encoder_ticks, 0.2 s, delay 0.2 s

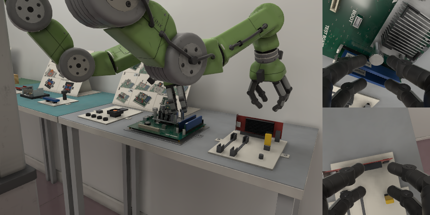R joints 18 -12 54 71 150 106 -131, 569 -337 1020, 42 -7 -90, -17 -99 0, 30, tips 18 -23 147, 18 23 147, -18 23 147, -18 -23 147. L joints -25 15 10 86 146 123 12, 519 -45 965, 12 -22 -97, 88 47 0, 25, tips 19 21 146, 18 -20 146, -18 -21 147, -18 20 146. Torso joints 844. Base. Camera -232 -488 1192, 79 56 -25, 58 -82 1
2248,1909,2664,2851,3752,3253,561,30,18,-23,147,18,23,147,-18,23,147,-18,-23,147,1769,2224,2158,3029,3711,3449,2187,25,19,21,146,18,-20,146,-18,-21,147,-18,20,146,844,0,0,2048

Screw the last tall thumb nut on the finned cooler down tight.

2247,1910,2664,2851,3752,3253,561,30,18,-23,146,18,24,147,-18,24,147,-18,-24,147,1702,2223,2141,3052,3549,3428,2855,24,19,19,146,18,-18,146,-18,-18,147,-18,18,146,844,0,0,2048
